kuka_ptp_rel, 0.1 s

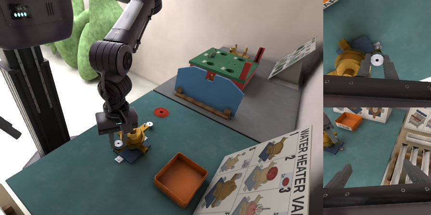R joints -22 127 -44 144 39 -18 -103, 385 -270 194, 74 30 -60, 42 -91 5, 110. L joints 90 5 -111 75 -70 5 -50, 493 -13 87, 0 0 -100, -52 -85 0, 25. Torso joints 745. Base. Camera 800 -279 548, -42 68 -61, 80 59 11

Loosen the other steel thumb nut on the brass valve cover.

R: PTP_REL {A1 -0.16, A2 -0.22, A3 0.07, A4 -0.11, A5 0.01, A6 -0.02, A7 -0.15}
L: PTP_REL {A1 0.47, A2 -0.25, A3 -0.88, A4 0.07, A5 0.66, A6 0.65, A7 12.38}
L: GRIP(0.1)
SET_torso({t1 0.8})
